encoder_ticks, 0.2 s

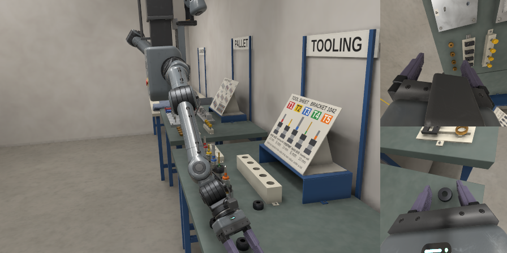R joints -32 79 -46 42 15 -5 -30, 112 -975 879, 30 -71 -64, -92 -39 0, 62. L joints 45 143 -74 131 -56 16 154, 100 581 1108, 0 0 -100, 91 -41 0, 94. Torso joints 508. Base. Camera -149 -1667 1446, 16 96 -25, 98 -18 -5
1684,2948,1521,2530,2220,1993,1704,62,2557,3673,1201,3535,1414,2233,3796,94,508,0,0,2048

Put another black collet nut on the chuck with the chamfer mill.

1705,2929,1521,2515,2215,1998,1683,62,2557,3673,1201,3534,1414,2233,3795,94,508,0,0,2048
